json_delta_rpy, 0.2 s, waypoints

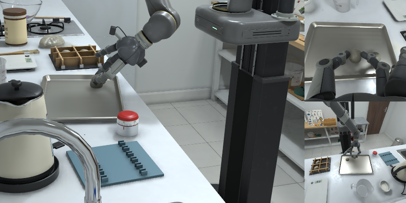R 544 20 77, 69 -27 -68, -33 -94 4, 30, tips 0 -27 176, 30 125 157, 0 26 179, -30 125 157. Camera 1006 1550 643, -36 -85 -38, -93 38 4

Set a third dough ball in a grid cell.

{"arm": {"position": {"x": 1.3, "y": -43.1, "z": 18.9}, "rotation": {"roll": -0.5, "pitch": -0.2, "yaw": -3.5}, "grip": 0.10, "thumb": {"thumb_x": 0.0, "thumb_y": 1.9, "thumb_z": -0.5}, "middle": {"middle_x": 0.0, "middle_y": -3.4, "middle_z": -0.8}, "ring": {"ring_x": 0.0, "ring_y": 0.7, "ring_z": 0.0}}}
